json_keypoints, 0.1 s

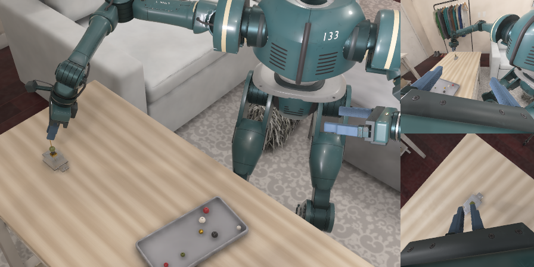R 396 -646 130, 19 -37 -91, -90 -45 0, 16. L 377 102 335, -20 -95 -24, -90 28 -33, 110. Base. Camera 1274 7 1119, -69 -18 -70, -25 97 0
{"right": {"points": [373.9, -601.0, 238.8, 412.5, -637.5, 129.7, 380.3, -653.5, 129.6]}, "left": {"points": [401.5, 216.2, 364.1, 318.6, 120.5, 313.3, 435.6, 84.2, 356.8]}, "base": [0.0, 0.0, 0.000]}

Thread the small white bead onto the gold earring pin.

{"right": {"points": [387.6, -549.2, 242.2, 423.4, -581.9, 131.0, 390.9, -597.4, 130.9]}, "left": {"points": [401.8, 216.1, 363.9, 318.9, 120.4, 313.1, 435.9, 84.1, 356.6]}, "base": [0.0, 0.2, 0.000]}
